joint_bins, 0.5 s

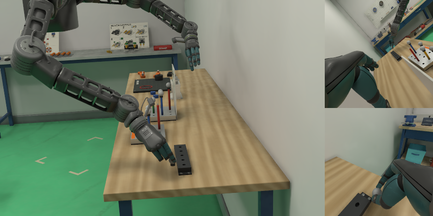R joints -19 54 -10 85 -4 -35 130, 441 -592 63, 52 14 -85, 26 -97 0, 7, tips 16 30 124, 16 61 125, 7 44 66, -10 41 58. L joints 86 30 -120 69 -7 43 71, 582 61 243, 7 -35 -93, 7 94 -34, 96, tips 15 12 123, 21 -106 124, 4 -106 125, -13 -107 122. Torso joints 552. Camera 398 -1870 585, 2 96 -27, 100 -3 -6

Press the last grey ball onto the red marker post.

102 136 127 194 115 106 123 0 128 128 128 128 127 128 128 128 127 128 129 127 128 128 128 128 128 128 128 255 128 128 128 128 128 128 128 128 128 128 128 128 128
